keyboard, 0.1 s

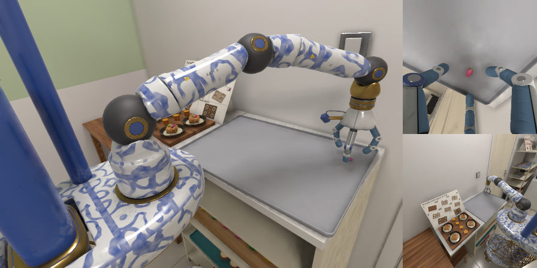R 437 417 593, 1 100 1, 68 -1 74, 74, tips 0 -52 147, 36 21 144, -36 21 144. Base. Camera 460, -5 46 89, 99 11 0

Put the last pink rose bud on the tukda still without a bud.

> f1 x20 thumb 0 3 -2 index -4 -2 -2 middle 4 -2 -2
